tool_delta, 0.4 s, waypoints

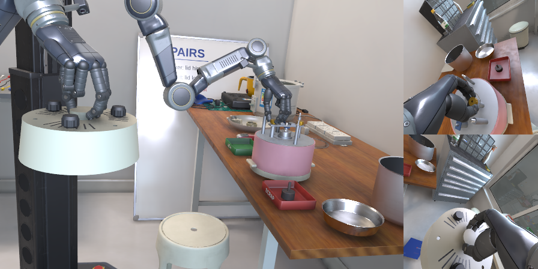R -189 154 631, 0 100 0, 89 0 -45, 32, tips 14 23 124, 23 69 125, 6 71 125, -10 43 56, -22 42 51. L 261 273 1200, 0 100 0, -75 0 66, 15, tips 16 -32 124, 23 -62 124, 6 -62 125, -10 -42 56, -22 -42 50. Base. Camera 460, 2 28 96, 100 -9 0

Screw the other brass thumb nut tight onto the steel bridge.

R500500499500500500485t502527492i499486496m500487495r500500500l501499501 L500499498499500475504t500503500i500498500m500498500r500501500l500500500 B500500500
